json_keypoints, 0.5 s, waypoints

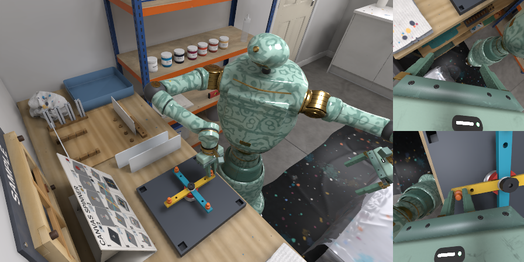R 441 -83 112, 10 18 -98, 88 -47 0, 19. L 361 411 274, 15 -54 -83, -96 -27 1, 110. Base. Camera 1047 73 934, -68 -26 -68, -40 91 4
{"right": {"points": [429.2, -104.5, 229.2, 423.4, -74.4, 111.5, 457.9, -92.6, 111.6]}, "left": {"points": [343.2, 476.2, 373.4, 298.1, 393.4, 274.7, 423.2, 428.7, 273.5]}, "base": [0.0, 0.0, 0.000]}

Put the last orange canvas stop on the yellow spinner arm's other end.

{"right": {"points": [429.1, -105.1, 225.0, 416.3, -71.6, 107.4, 464.2, -96.4, 107.5]}, "left": {"points": [343.2, 476.3, 373.3, 298.1, 393.5, 274.6, 423.2, 428.9, 273.4]}, "base": [-0.1, 0.1, 0.000]}
